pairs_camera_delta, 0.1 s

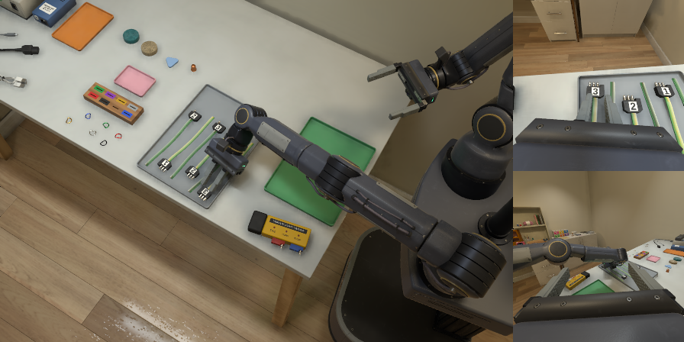R 315 -187 1337, -93 34 -12, -36 -84 41, 110. L -131 36 1499, -52 79 32, -74 -61 29, 22. Camera 1358, 4 -48 -88

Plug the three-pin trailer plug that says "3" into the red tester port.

R: position x=+0 y=+0 z=+0 rotation rx=+0.1 ry=+0.0 rz=+0.0 | L: position x=+0 y=+0 z=-1 rotation rx=+0.3 ry=+0.1 rz=+0.0 grip=+17
